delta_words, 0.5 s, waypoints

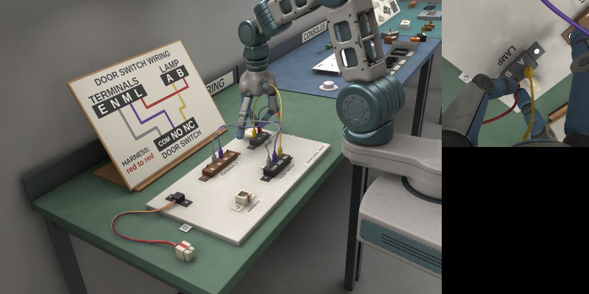R 70 527 1132, 0 100 0, -81 0 58, 0, tips 0 -9 157, 101 0 155, 0 10 157, -100 0 154. Base. Camera 601, -4 47 88, 100 8 0

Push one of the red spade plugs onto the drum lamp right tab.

R right 2 down 12 tipaway 0t500517490i498500501m500472482r502500501
